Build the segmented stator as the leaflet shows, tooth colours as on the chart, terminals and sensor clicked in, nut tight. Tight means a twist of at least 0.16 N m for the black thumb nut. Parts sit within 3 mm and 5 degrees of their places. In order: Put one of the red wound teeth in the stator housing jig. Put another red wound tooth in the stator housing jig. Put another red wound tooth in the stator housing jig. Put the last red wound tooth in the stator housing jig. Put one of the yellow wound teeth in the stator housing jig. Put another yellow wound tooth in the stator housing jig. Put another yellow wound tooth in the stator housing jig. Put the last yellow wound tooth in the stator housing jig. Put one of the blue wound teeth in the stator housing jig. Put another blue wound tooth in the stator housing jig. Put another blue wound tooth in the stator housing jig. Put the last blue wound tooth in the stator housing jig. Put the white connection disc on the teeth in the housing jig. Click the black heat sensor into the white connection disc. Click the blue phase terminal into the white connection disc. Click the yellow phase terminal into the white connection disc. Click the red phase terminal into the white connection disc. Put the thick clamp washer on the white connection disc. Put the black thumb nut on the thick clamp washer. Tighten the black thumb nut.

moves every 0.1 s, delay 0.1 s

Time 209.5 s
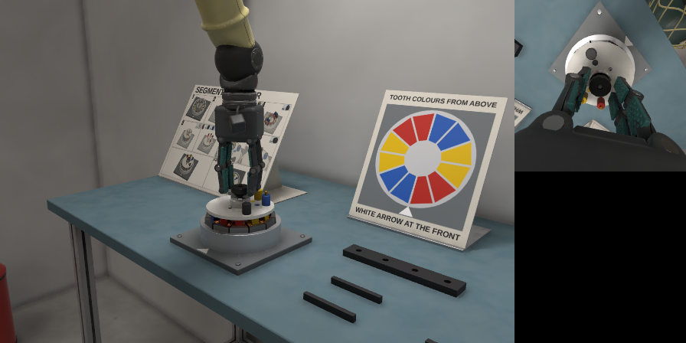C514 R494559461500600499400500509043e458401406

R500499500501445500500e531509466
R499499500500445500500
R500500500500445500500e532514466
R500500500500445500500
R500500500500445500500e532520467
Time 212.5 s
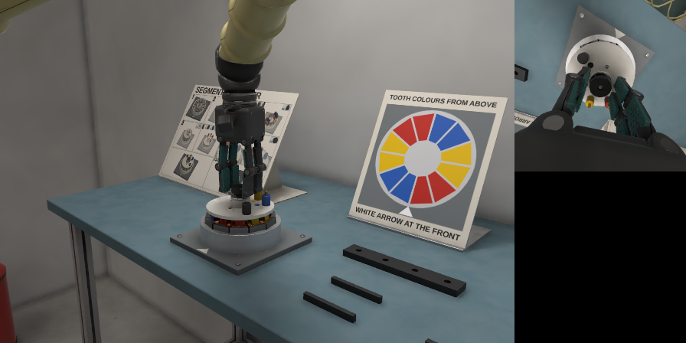C514 R494558461500600499417500556043e511454351

hold
R500500500500500500460
R500500500500500500460
R499500500500500500460
R499500500500500500490
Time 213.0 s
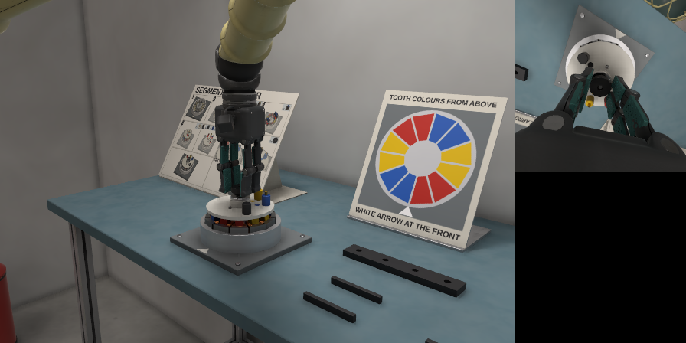C514 R494558461500600499417500556034e511454351

R499500500500507500490
R499500500500527500490e499496502
R499500500500544500500
R499500500500552500500e496489504
R499500501500553500500
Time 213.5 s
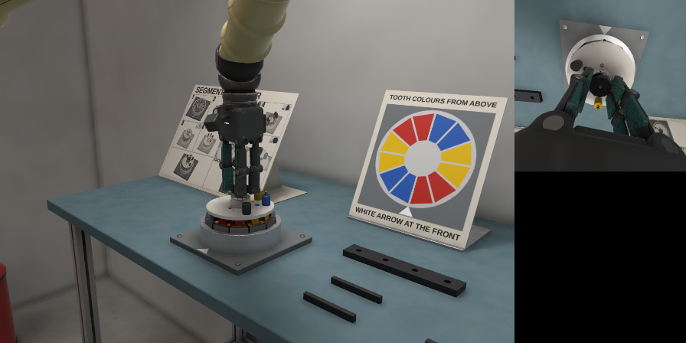C514 R494558461500600499460501592033e509451353

R499500501500553500500e495489505
R499500501500553500500
R499500501500553500500e494486506
R499500501500553500500
R499500502500554500500e493485508
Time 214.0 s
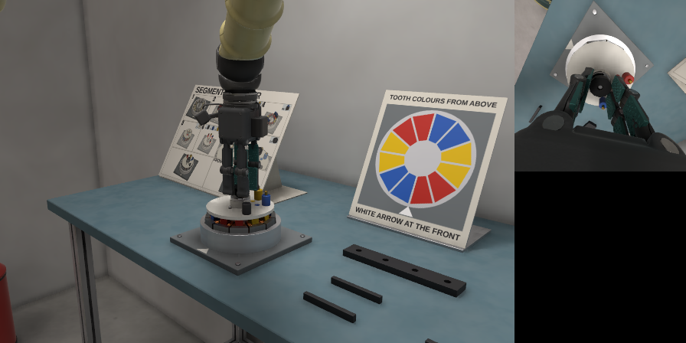C514 R494558461499600500555501583033e506443356

R499500502500553500500
R499500502500553500500e491483510
R499500503500553500500e491483511
R499500503500553500500
R499500503500554500500e488480514
